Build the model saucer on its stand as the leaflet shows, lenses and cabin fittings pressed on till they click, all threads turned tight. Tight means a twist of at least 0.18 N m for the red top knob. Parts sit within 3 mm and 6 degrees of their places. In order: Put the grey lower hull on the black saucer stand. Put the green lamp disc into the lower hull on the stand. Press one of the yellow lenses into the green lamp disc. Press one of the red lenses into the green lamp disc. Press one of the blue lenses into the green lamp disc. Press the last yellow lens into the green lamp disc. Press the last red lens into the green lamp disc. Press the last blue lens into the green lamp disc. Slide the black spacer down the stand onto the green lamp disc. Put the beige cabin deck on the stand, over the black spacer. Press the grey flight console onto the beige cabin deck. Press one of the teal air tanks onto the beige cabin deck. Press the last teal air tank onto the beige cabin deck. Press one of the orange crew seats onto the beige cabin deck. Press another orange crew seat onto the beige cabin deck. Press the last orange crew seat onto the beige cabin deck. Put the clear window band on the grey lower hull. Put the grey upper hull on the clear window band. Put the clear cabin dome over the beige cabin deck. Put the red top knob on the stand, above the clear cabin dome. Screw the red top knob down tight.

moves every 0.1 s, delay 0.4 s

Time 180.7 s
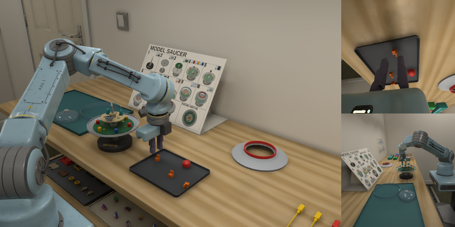C525 R493634463500600500566500575022e418564487

R500513498e503512505
R500517498499500500500
R500517499
R500513499
R499508498
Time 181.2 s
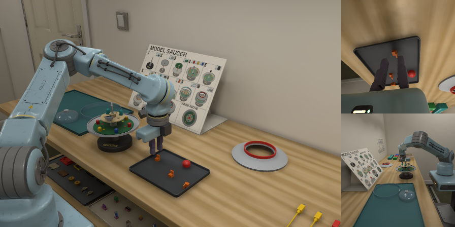C525 R493635462500600501566500575022e418565487

hold
hold
hold
R500500500500500500478
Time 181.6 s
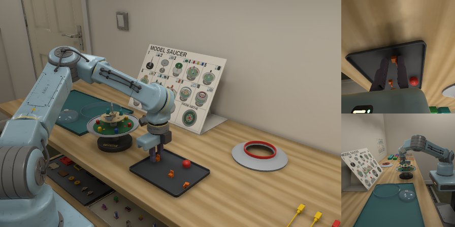C525 R493641462500600500566500575022e419570490

hold
hold
hold
hold
hold
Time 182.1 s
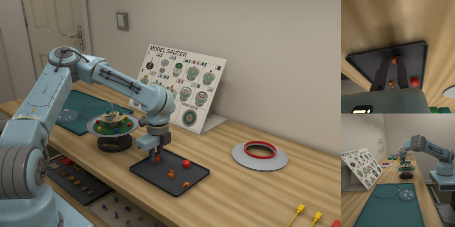C525 R493642462500600500566501575021e419571490

hold
hold
R500494500
R500488500
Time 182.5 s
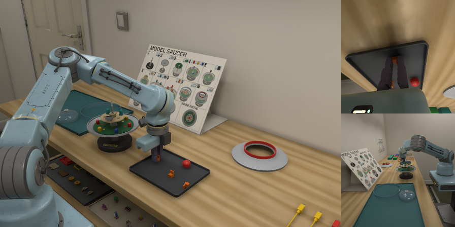C525 R492642462500600500566501575011e419571490

R499486500
R496488498500499500500
R490488494500497500500
R482486490500495500500
R472482490500492500500e474479489
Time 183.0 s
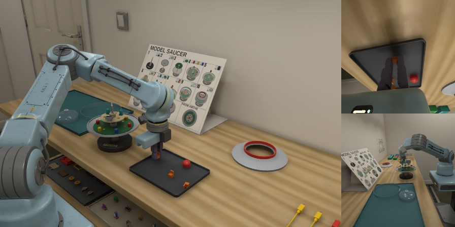C525 R492639462500600500566500575011e419569489

R464477492500491500500e463476485
R460474499500490500500e455475481
R458473506500489501500e450477478
R459473513500489501500
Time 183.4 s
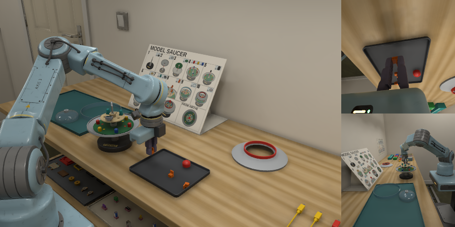C525 R487633459500600500562500579011e414562486

R459474519500489500500
R460476524500489500500
R463478528500489500500
R467483532500489501500e466499481
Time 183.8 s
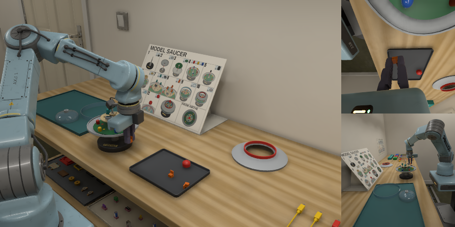C525 R470621459500600500549500587011e396552479

R472489536500490501500
R482498537500490500500
R491506534500491500500
R496509528501493500500
